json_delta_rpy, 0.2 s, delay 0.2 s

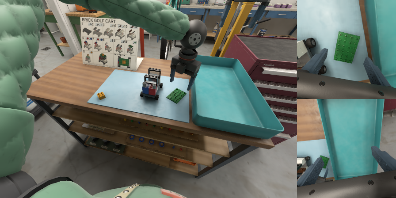R 736 -304 297, 0 0 -100, 0 -100 0, 110. L 578 -97 85, 0 0 -100, -59 -81 0, 84. Camera 143 6 416, 69 8 -72, 11 -99 0

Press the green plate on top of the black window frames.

{"right": {"position": {"x": 0.1, "y": 0.3, "z": 0.0}}, "left": {"position": {"x": 0.1, "y": 0.7, "z": -14.4}}}
